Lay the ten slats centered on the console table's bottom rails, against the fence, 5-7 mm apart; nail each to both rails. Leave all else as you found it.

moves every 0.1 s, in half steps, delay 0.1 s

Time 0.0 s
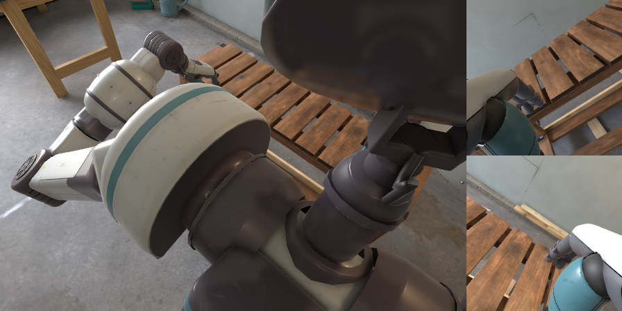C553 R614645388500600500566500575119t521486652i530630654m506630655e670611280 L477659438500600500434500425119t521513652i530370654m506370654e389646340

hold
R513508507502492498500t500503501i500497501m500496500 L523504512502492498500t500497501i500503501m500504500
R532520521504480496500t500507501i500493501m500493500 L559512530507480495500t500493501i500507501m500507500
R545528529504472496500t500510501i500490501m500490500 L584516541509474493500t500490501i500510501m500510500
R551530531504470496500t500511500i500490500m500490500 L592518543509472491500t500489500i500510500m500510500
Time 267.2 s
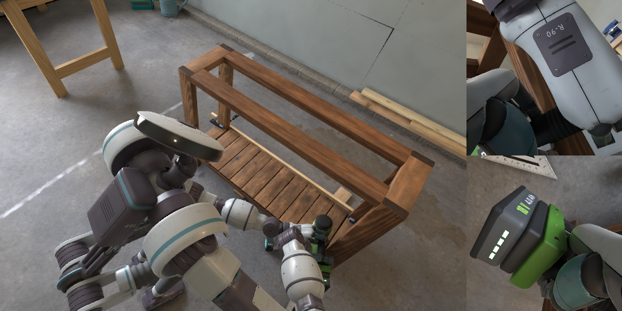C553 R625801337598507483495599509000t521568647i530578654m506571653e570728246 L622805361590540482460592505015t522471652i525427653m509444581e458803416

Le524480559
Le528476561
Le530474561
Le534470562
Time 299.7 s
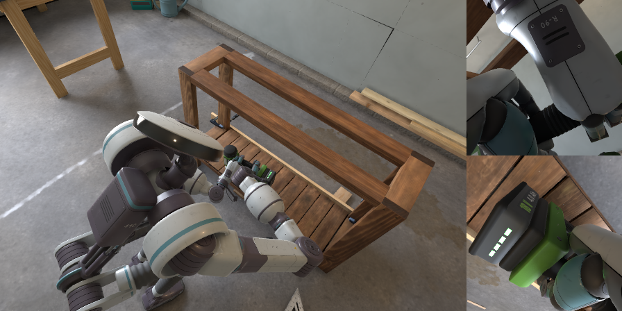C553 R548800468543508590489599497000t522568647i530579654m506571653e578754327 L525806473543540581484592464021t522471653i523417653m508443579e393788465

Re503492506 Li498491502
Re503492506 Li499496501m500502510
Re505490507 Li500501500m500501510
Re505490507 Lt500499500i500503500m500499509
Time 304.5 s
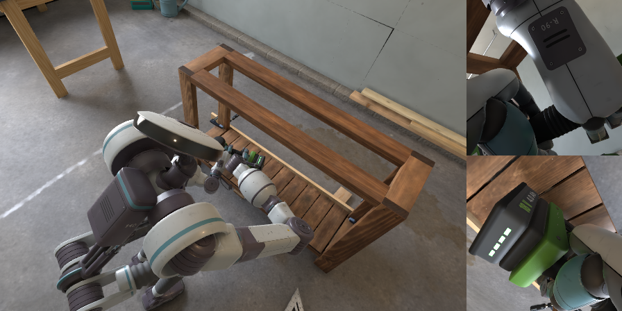C553 R532801491529507596490599496000t522568647i530579654m506571653e573755347 L509806491530540587490592462020t521471653i523419653m508443579e384782470

R499492506e503488514 Lt500501499i500498499
Re503490510
Re505488509 Li500499500
R498494500e505488509
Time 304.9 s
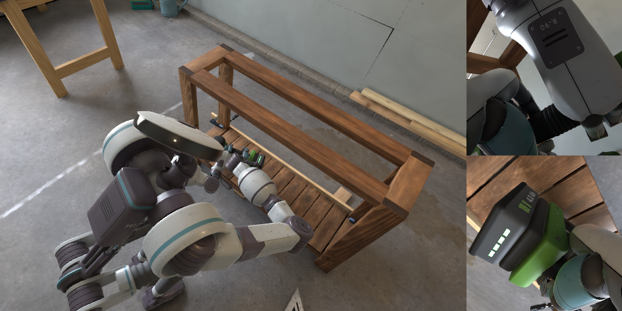C553 R532800492529507596490599496000t522568647i530579654m506571653e573754348 L508807492529540587490592462024t521473652i523416653m508443580e384781470

Re503490508 Lt500498500m500501498
Re503490506
Re503490508 Li500502500m500502498
Re503492506 L498506504t500491499i500505500m500503512
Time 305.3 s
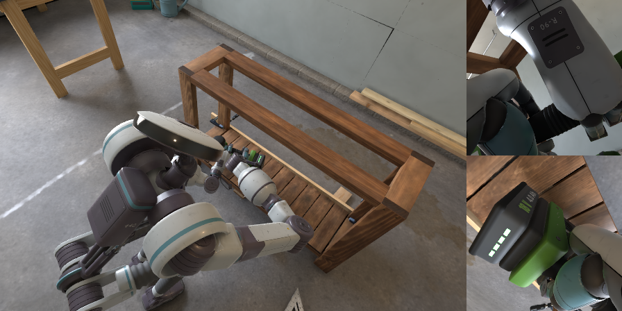C553 R532800492528507596490599495000t522568647i530579654m506571653e573754348 L508807492530540587490592461024t522473652i523415653m508443579e384781470

Re503492506 Lt502480496i502515497m500503509
Re503492506 L498504504t503471493i504525493m500501504
Re503492506 Lt502477494i504528492m501499497
Re503490508 Lt501480494i504529491m501500496
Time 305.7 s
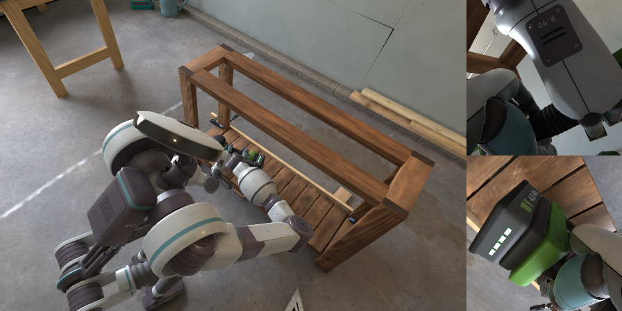C553 R532800492529508596490599495000t522568647i530579654m506571653e573754349 L508807492529540587490592462011t522463651i523416654m508446586e384781470

Re505488507 Lm500500496
Re506490505 Li504526492m500500497
Re505490507 Lt502478493m500499497
Re505488507
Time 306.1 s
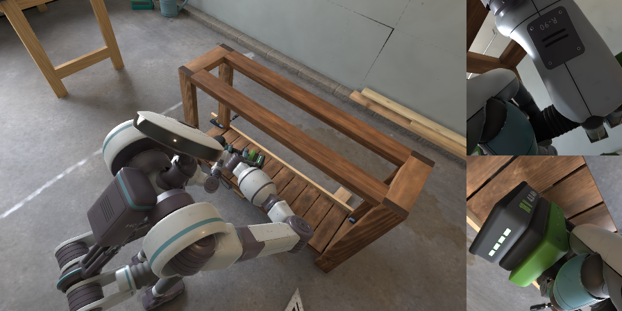C553 R532800492529507596490599496000t522568647i530579654m506571653e573754348 L508806492529540587490592461012t522464652i523420653m509445581e384781470

Re505488507
Re505488509
Re505488509
Re505488509
R498492500e505488509 L496504502
R498490502e505486511 L496500502
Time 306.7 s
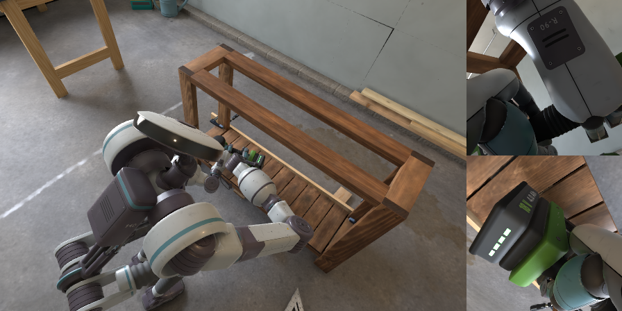C553 R532800492529507596490599496000t522568647i530579654m506571653e573754348 L508806492529540587490592461012t522464652i523420653m509443580e384781470

R494484503e503486514 L491492505
R485476507e502484520 L485482509
R479466508e503480526 L479470510
R477458512e503478530 L477460512t500475492i504521492m500500499
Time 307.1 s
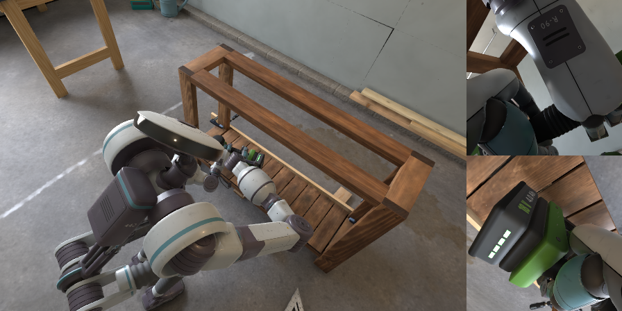C553 R531799492528507596490599496000t522568647i530579654m506571653e572754350 L507805493529540587490591461012t523465652i524421653m509444579e382779472

R465462527496494500500e496480542 L466460523502496500500
R447476551496486502500e486478559 L450470539502486500500t497472492i503517494e466482503
R435488570496480502500e478478574 L436480552502480500500t499471491e456492481
R430490577496478500500e474476578 L432478553502478500500e451500465
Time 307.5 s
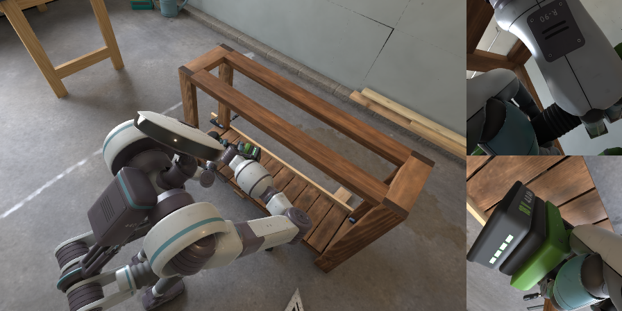C553 R523793499523508597490599495000t522568647i530579654m506571653e571751358 L499800499526540588492591460014t525468652i524425652m509444578e376775474

R450498557496482500500e480480556 L452486539502482500500e469508469
R486516521e494492519 L489506513e500516478
R517528496496498502500e505500492 L517522496e520524482
R523526488e508500485 L523520490e526526484
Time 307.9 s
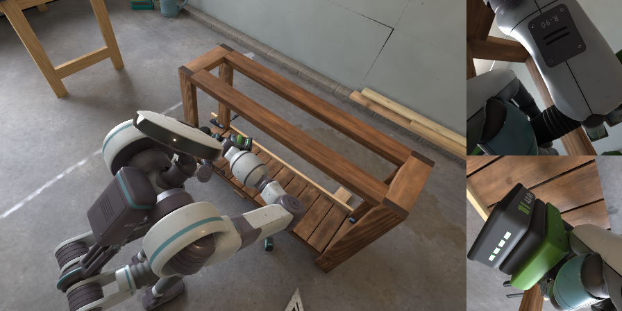C553 R512794511512508599491599493000t522568647i530579654m506571653e566749368 L489801508515541590497591459013t523468652i524425652m509444578e369776468

R519518492e507498491 L519512490e521520488
R515514493e505496494 L515512491500500500500e517514492
R511508495e504496496 L511510495e513510495
R504500496496500498500e504492502
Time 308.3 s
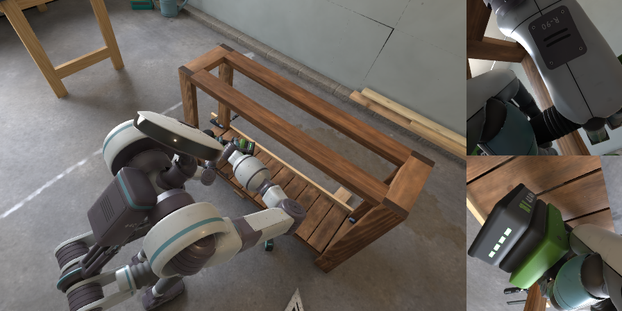C553 R517800509511508599490599493000t522568647i530579654m506571653e567751365 L493805506515540591497592460013t522468652i524425652m509444578e374781465

Re503488508
Re503488506
Re503490506
Re505488507
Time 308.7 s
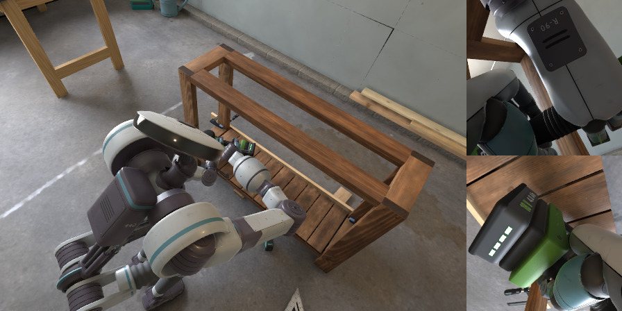C553 R517801509511507599491599494000t522568647i530579654m506571653e567751364 L494806506514540591497592460013t522467652i525425652m509443578e375781465

Re505486507
R500492500e505484509 L498506502t502486497i501509497
R502492502e503488508 Lt500501500i500501500
R501492506e503488510 L498506504i500501500
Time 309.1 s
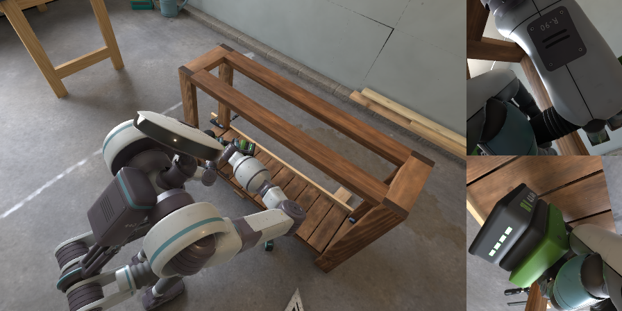C553 R517801509511507599490599494000t522568647i530579654m506571653e567751364 L494806506514540591497592460013t522467652i524425652m509443578e375781465

R501494508e503484514 L497508506t500501500i500501500
R499494508e502482516 L497510508i500501499
R499494508e501486514 L495512508t500498499i500500499
R499494508e501486514 L495512506t500501499i500498499
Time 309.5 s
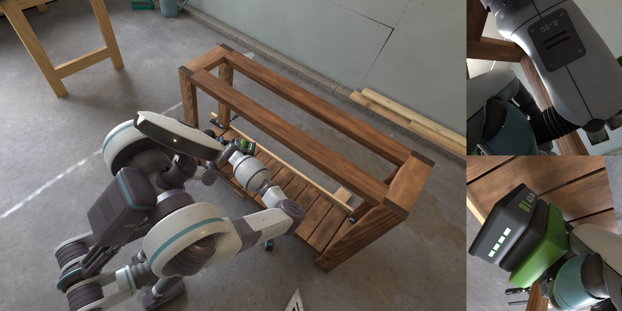C553 R518801511512507599491599494000t522568647i530579654m506571653e567751365 L494806507514540591497592460020t522472653i524422653m509443579e375781465

R500496504e503486510 L496512504i500498500
Re503488508
Re503490506 Lt500498499m500502498
Re503490506
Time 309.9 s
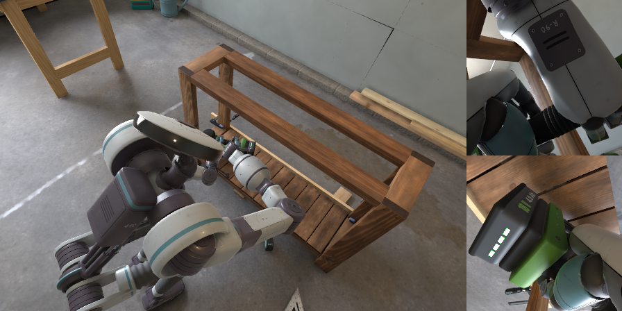C553 R518801512511508599491599494000t522568647i530579654m506571653e566751366 L494806507514540591497592460024t522475652i524418653m509442579e375781465

Re503490506 Lt500497500
Re501492506 Lt500497500
Re501490506 Lt500491500i499503500m500503512
Re504490504 Lt501480497i501514497m500503509
Re503490506 Lt502472493i504525492m500501503
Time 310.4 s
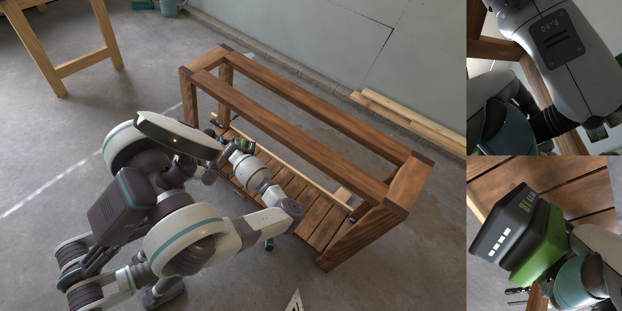C553 R518801512511508599491599493000t522568647i530579654m506571653e566751366 L494807507514540591497592460020t522471652i523416654m508446584e375781465

Re503490506 Lt502478494i505528491m500499497
Re504490504 Lt502478493i504528491m501500497
Re503490506 L496506502i503526492m501500497
Re503490506 Lm500500497
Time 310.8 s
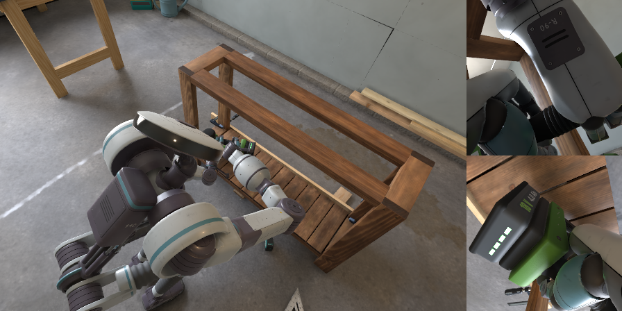C553 R518801511511508599491599493000t522568647i530579654m506571653e566751366 L494807508514540591497592460012t522464651i524420653m509445583e375781465

Re503488506 Lm500500497
Re503488506
Re503488506
Re503488508
Re503488508
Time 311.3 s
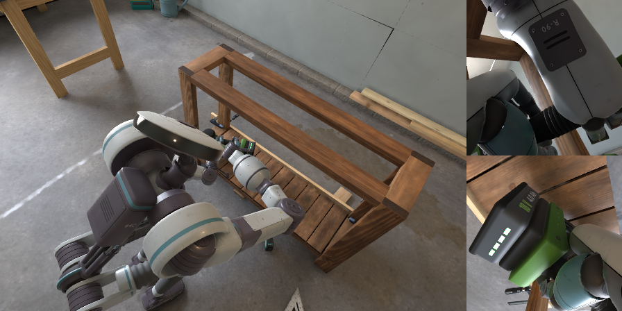C553 R518801512511507599491599494000t522568647i530579654m506571653e566751366 L494807508514540590497592460012t522465652i524421653m509444580e375781465

Re503488508
R498492500e503488508 L496506504
R496490500e503488508 L494502503
R492484501e503484512 L489494505
R485476505e502482516 L483486506
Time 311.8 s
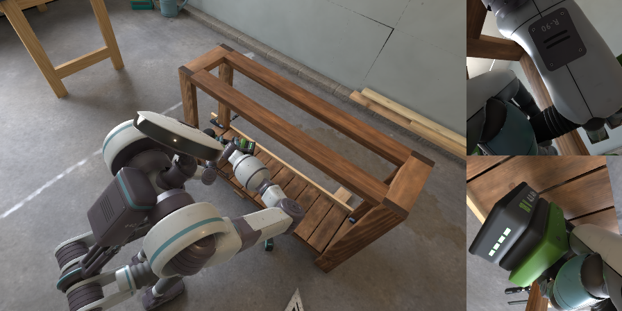C553 R517801512511507599491599494000t522568647i530579654m506571653e566751366 L494806508514540590497591460012t523465652i524421653m509444580e375781466

R479466506e502478522 L477474508
R475458506e501474526 L473462507t500475492i503521493m500500499
R495462485496506500500e510482503 L493460489502506500500
R533472447496516500500e524496464 L532468457502514500500
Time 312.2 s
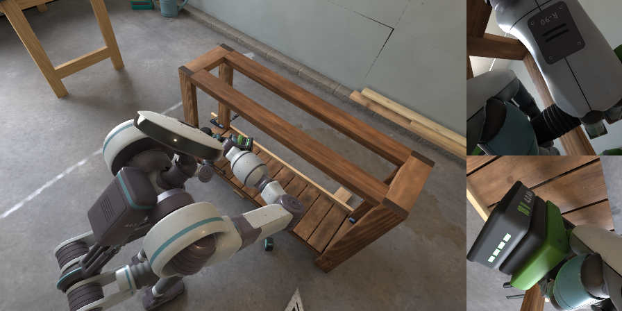C553 R513795513511508599491599493000t522568647i530579654m506571653e566749369 L490802509514541590497591459013t525468652i524424653m509445579e370777468

R565482414496522500500e537502431 L563474432502522500500
R572486405496522500500e538504421 L570480425502524500500t499473492i503517494
R570486407496524500500e534502425 L568474424502524500500
R568486408498524500500e530502425 L568474426500524500500
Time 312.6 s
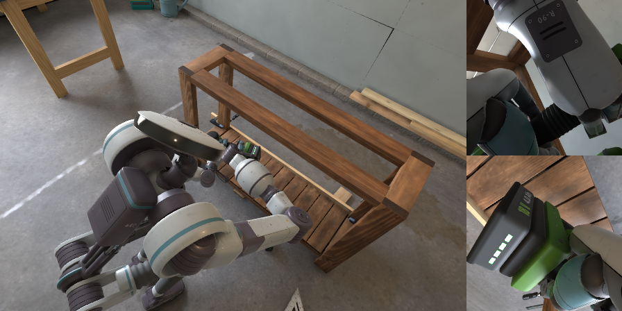C553 R526792495526508596490599494000t522569647i530579654m506571653e572750356 L503799496528540587491591461014t525469652i524426652m509444578e374779467

R567486410498524500500e528500424 L568476426500526498500t500472492i503519493
R565488410496524500500e526498424 L568478428502526498500
R565488410496524500500e521496428 L568478428502526500500
R563486410498526500500e517498427 L568478428500526500500
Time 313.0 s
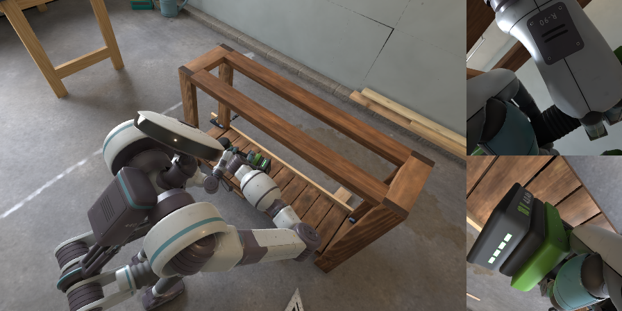C553 R541790476542508590489599496000t522569647i530579654m506571653e578751340 L518796480543540581484592463014t525470653i524427652m509444578e381784465

R563486410498526500500e515496429 L568480428500526500500
R561486412496524500500e515492431 L565480430500526498500
R559488413496524500500e513490433 L565480432500526498500
R559488413496526500500e509492435 L565480432500526500500
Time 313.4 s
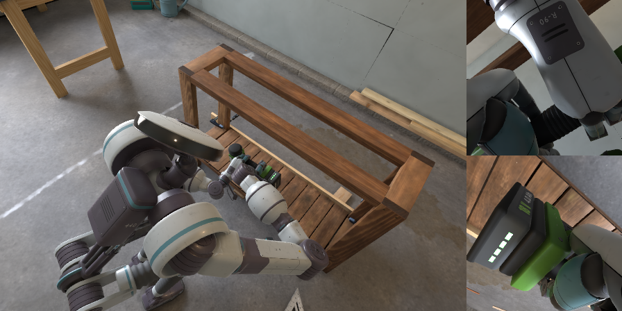C553 R556788457558508581489599498000t522569647i530579654m506571653e581751323 L534794465557540572478591466014t525470653i524427652m509444578e390788464

R559486415496526500500e509490435 L565478432502524500500
R557486417498524500500e506486436 L563478432502524500500
R557486417498524500500e506484436 L563478434500526498500
R555486417496524500500e504484440 L565478436500526498500
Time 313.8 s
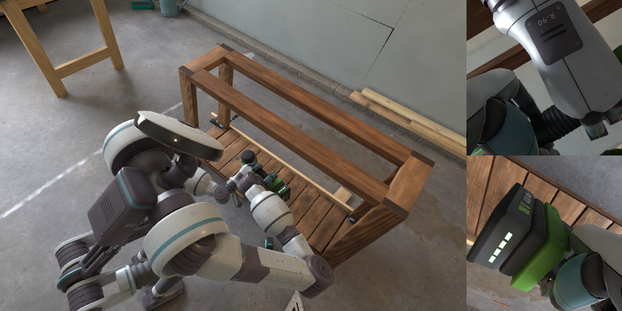C553 R569786438571508570489599500000t522569647i530579654m506571653e582749308 L549793450568540561472592471014t525471653i524427652m509444578e399791462

R540488438496520502500e504486458 L549482451500520500500
R519492470e504490480 L523484476
Rt504512494e502496496
Re502500502 L496486500
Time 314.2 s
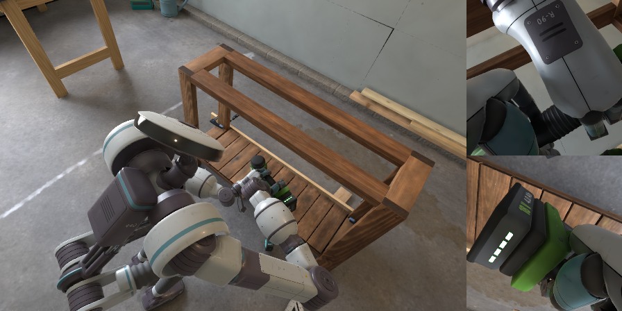C553 R577785427578508561489599501000t522569647i530579654m506571653e583747298 L558792442574540554469592474014t525471653i524428652m509444578e407793462

Re504496504
hold
hold
B499500502
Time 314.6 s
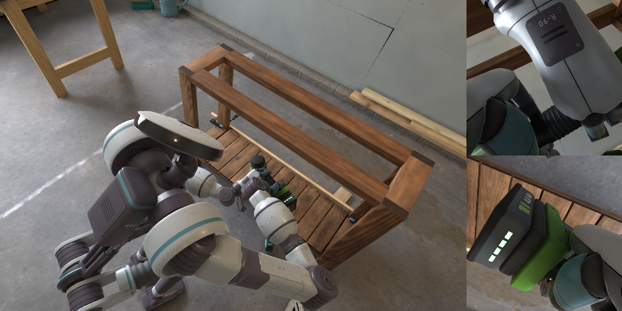C553 R576785427579508561489599501000t522569647i530579654m506571653e583747299 L558791442574540553469592474014t525471653i524428652m509444578e407793462

B497501509
B494502518
B490504527
B487505536
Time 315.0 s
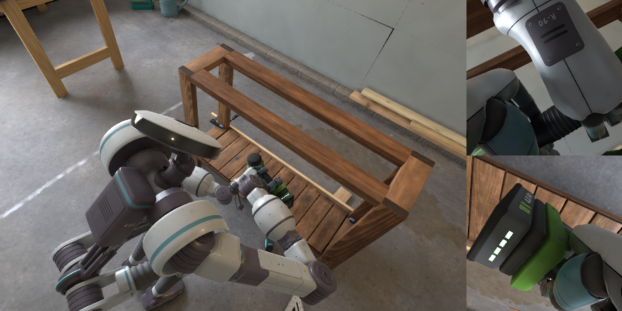C553 R571785433576508564489599500000t522569647i530579654m506571653e582747303 L552791447572540556470592473015t525471653i524428652m509444578e403793461

B484505545
B481505553
B478506559
B476507565
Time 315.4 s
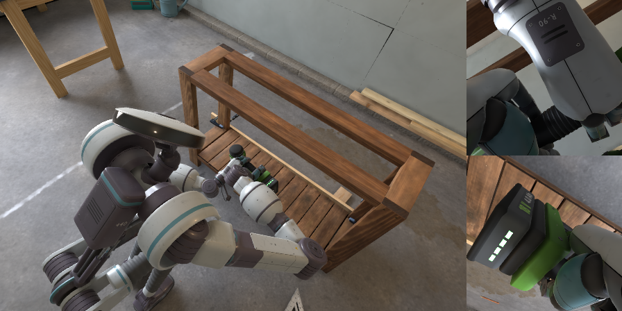C553 R548785452566508574489599499000t522569647i530579654m506571653e578747323 L527791463564540566474592469015t525471653i524428652m509444578e379793457

B474508570
R498494498498500502500 B473508575
B472508578
B471508580
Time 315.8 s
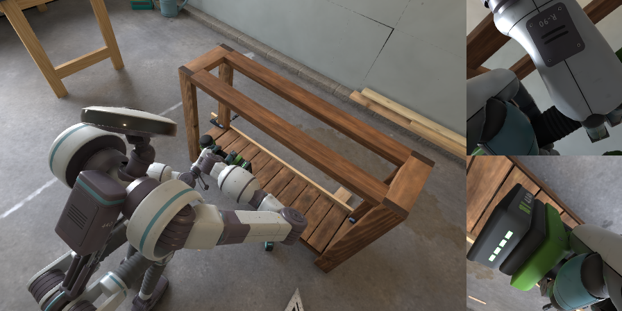C553 R508785474549508587490599497000t522569647i530579654m506571653e566747354 L485791481548540578482592464015t524471653i524428652m509444578e343793443

B470508581
B470508582
R500492496498500502500 B471508580
B472508578
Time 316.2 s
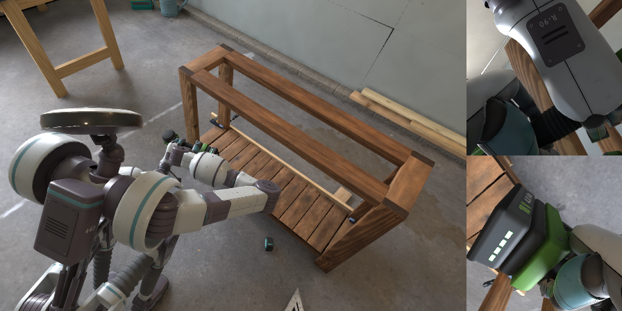C553 R458785489526508596491599495000t522569647i530579654m506571653e544747386 L435791489528540587491592461015t524471653i524428652m509444578e306793418

B473507574
B475507570
B477507565
B479506559
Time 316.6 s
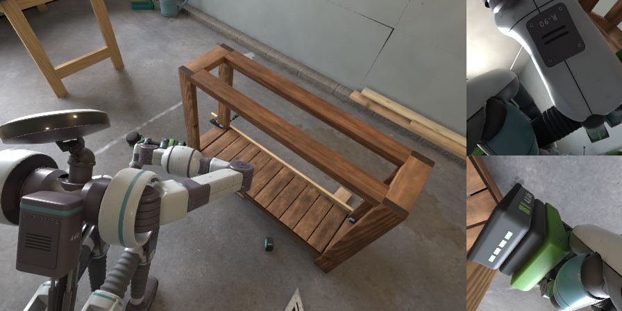C553 R412785491505508600491599493000t522569647i530579654m506571653e517747409 L389791486508540591500592460015t524471653i524428652m509444578e278793388

B482506551
B485505543
B487504535
B490503526
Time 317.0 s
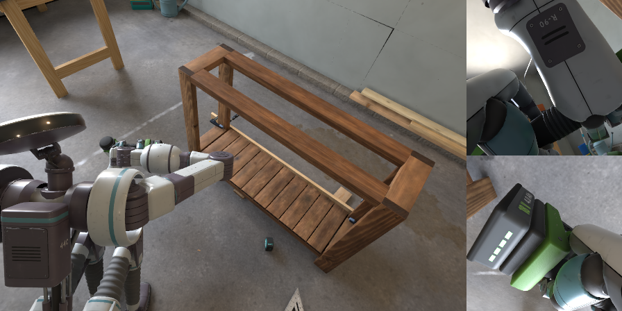C553 R381785486490508599493599492000t522569647i530579654m506571653e496747422 L359791478494540591506592460015t524471653i524428652m509444578e263793363

B494502517
B498501508
hold
hold
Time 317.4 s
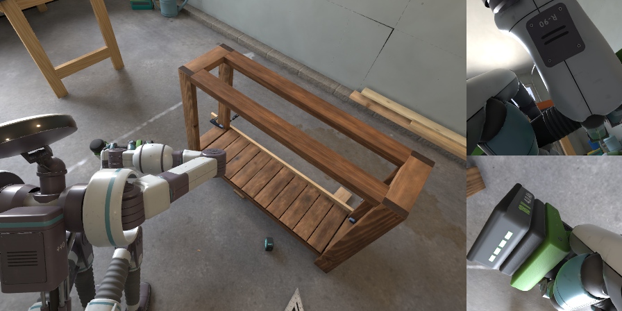C553 R372785484486508599493599491000t522569647i530579654m506571653e488747426 L350791475490540591508592460015t524471653i524428652m509444578e259793354

hold
hold
R500494498498500502500 L500494496500500498500t500474493i502514494
L500504496501500494500t500489498i501506498
L500508496501500490500t500501500i500500501
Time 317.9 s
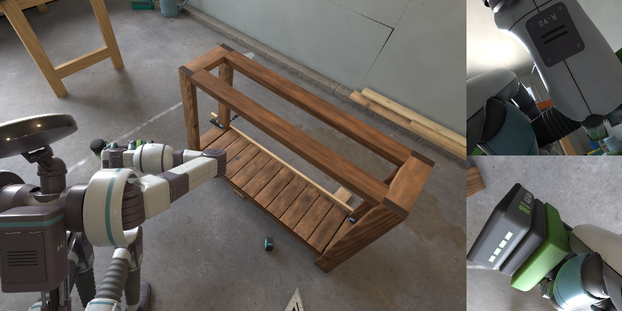C553 R372785484486508599493599491000t522569647i530579654m506571653e488747426 L351791475490540591508592461015t524471653i524428652m509444578e259793354

L498508496501500486500i500499500
Rt504511494m500494497 L499510494500500484500
R500488498496500500500t503512494m500493498 L501512494500500482500t500492499i500498500
L501512494500500480500i499497500
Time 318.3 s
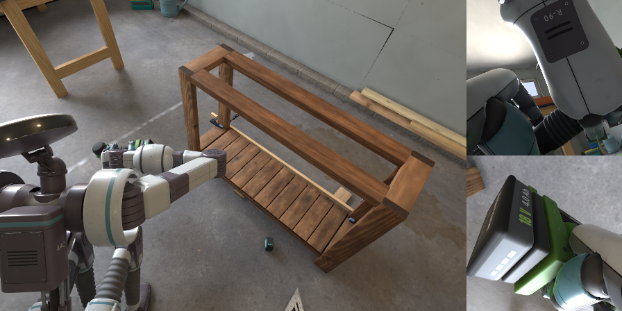C553 R372786484486507599493599491000t521569647i530578654m507574653e488748426 L351794475494540591516591461026t525482654i524427652m509444578e261794352

L501514494498500480500t499495499i498490501m500500502
L503514494498500482500t498498499i497481501m500501507
L505512494500500484500t497501499i498481501m500499508e506504497
L503510494499500488500t497502500i499489501m500500507
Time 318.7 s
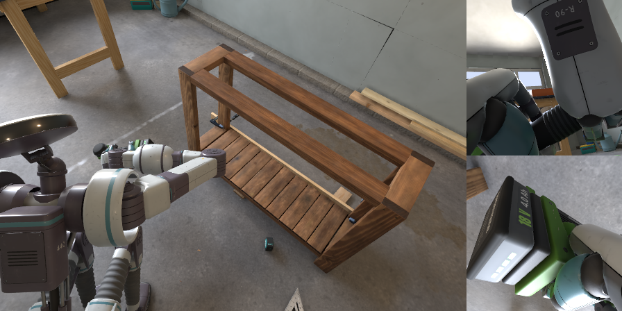C553 R373786484486507599495600492000t521569647i530578654m507575653e487747426 L351797475500540591529587461027t524480653i523419653m509445580e263796350

L503506492499500494500t497502500m500500507
L502496480500500498500i500499501m500501506
L500484464t500500501
L497474445t501499500
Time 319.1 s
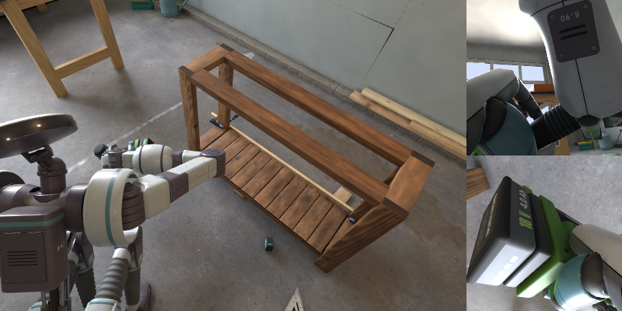C553 R373786484486506599496600493000t520569647i530578654m507578654e487748426 L352799473503540591536585461037t520482653i522404654m509445591e264796349

L496468435t501498500e479492466
L494464423e474488459
L486464418502500500500e467484452
L459474432508500499500e446468456
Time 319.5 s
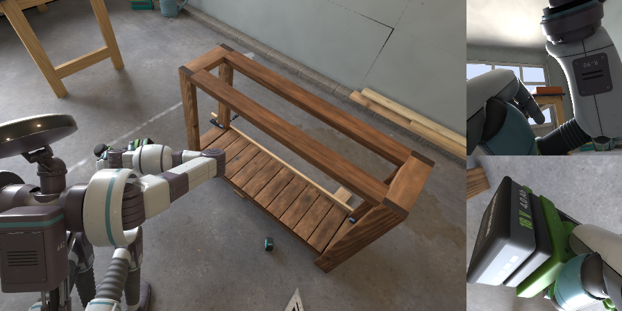C553 R373786484486506599496600493000t520569647i530578654m507578654e487748426 L351793459503541591536585461036t521481653i522404655m509445592e259794341

R500488498491502507500 L428490459512502499500m500500501e425450468
R500490498483514506500 L406508491516502500500e417442484
R498492496473530505500 L396520514518502500500e424442496
R496494496467540505500 L393524523518502502500e432442501
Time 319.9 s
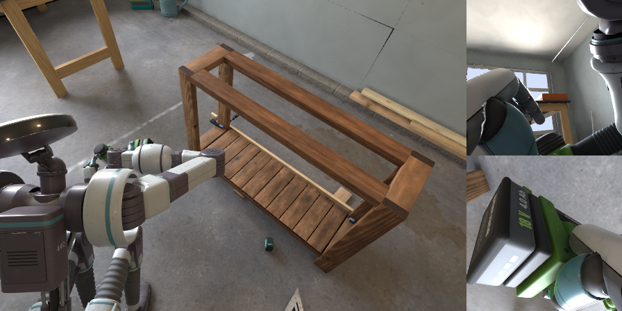C553 R373786484488507599496600492000t520569647i530578654m507578654e485748427 L341790449504536593536587465035t521480653i522404655m509445593e245785333

R496492496463546506500 L395524524516502502500e441446502
R496492496461552510500 L395524522516502500500e449450503
R496492496459556512500 L395524522516502500500e457456506
R496492498458560518500e438518516 L395526524516502500500e465462507
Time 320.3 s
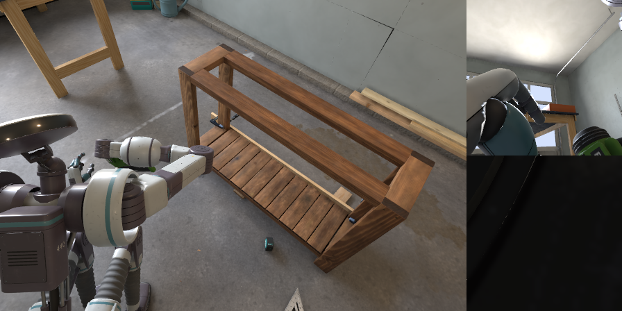C553 R374788484521528594491596473000t520569647i530578654m507578654e470752433 L315796455507522597535591477035t521480653i522404655m509445593e231773334

R496490500457564524500e457488528 L397524524516502500500e473468507
R496490502457568530500e480456536 L397522524516502502500e479474510
R498488504458570536500e504438537 L395522524516502502500e483480510
R502490504464574539500e527432529 L395524522516502500500e491488513
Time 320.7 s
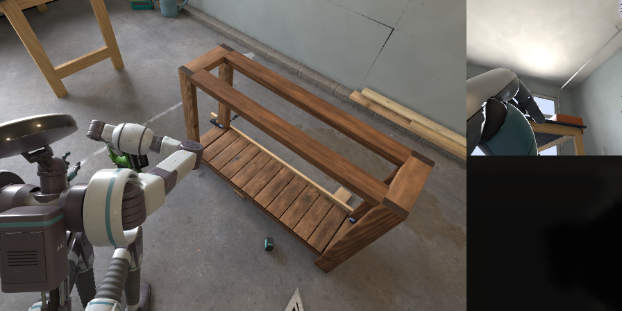C553 R375790483555553565466585460000t519569647i530578654m507578654e458750440 L292801460509510599534593487035t521480653i522404655m509445593e225765336

R504490504470576539500e537448514 L403522520514502499500e497494514
R500484504480578534500e533486493 L442512512e499498510
R500486504489580525500e526516483 L481502504502498500500
R502492504494580521500e526528477
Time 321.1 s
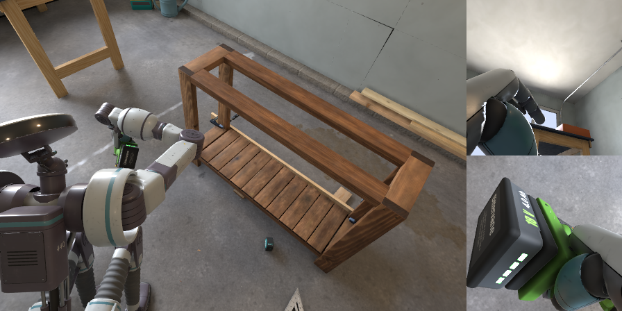C553 R376791483568571519434571475000t519568647i530577653m507578654e460740445 L273805465512500599534594496035t521480653i522404655m509445593e223763338

R503496506496580522500e535532469
R505494507500580522500
R508494505502580520500
R516502504502580522500e565536450
